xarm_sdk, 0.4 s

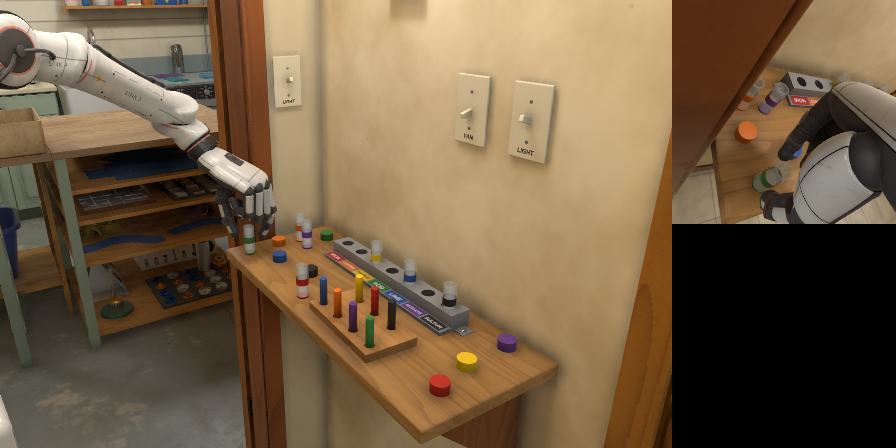R 724 239 59, -1 0 -100, 69 -73 0, 24, tips 21 35 176, 22 98 178, 9 61 105, -14 57 94, -30 55 85. Camera 161 -786 528, 58 73 -37, 78 -62 -1
arm.set_servo_cartesian([723.6, 239.4, 59.1, -179.8, 0.2, 43.4])
arm.set_gripper_position(149)
arm.move_thumb(21.1, 34.6, 176.2)
arm.move_index(21.7, 98.4, 177.9)
arm.move_middle(9.2, 61.4, 105.1)
arm.move_ring(-14.1, 56.9, 93.8)
arm.move_little(-30.4, 55.2, 84.7)

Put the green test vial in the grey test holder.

arm.set_servo_cartesian([723.7, 239.4, 59.6, -179.8, 0.2, 43.4])
arm.set_gripper_position(115)
arm.move_thumb(21.1, 38.6, 176.2)
arm.move_index(21.6, 94.4, 177.9)
arm.move_middle(9.1, 61.5, 105.0)
arm.move_ring(-14.2, 57.6, 93.1)
arm.move_little(-29.5, 55.3, 84.3)
